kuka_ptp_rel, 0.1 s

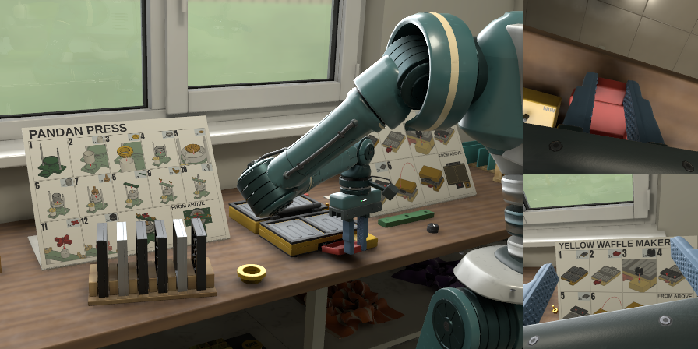R joints 19 76 -23 135 13 -26 -123, 488 -221 393, 89 44 -7, 45 -88 13, 110. L joints 22 44 -50 118 51 -96 77, 318 191 40, -9 -4 -100, -39 92 0, 27. Torso joints 471. Base. Camera -841 688 563, 93 -23 -29, -23 -97 3

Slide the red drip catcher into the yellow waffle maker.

L: PTP_REL {A1 0.26, A2 0.03, A3 0.18, A4 -0.45, A5 0.62, A6 -0.04, A7 -0.65}
L: GRIP(16.9)
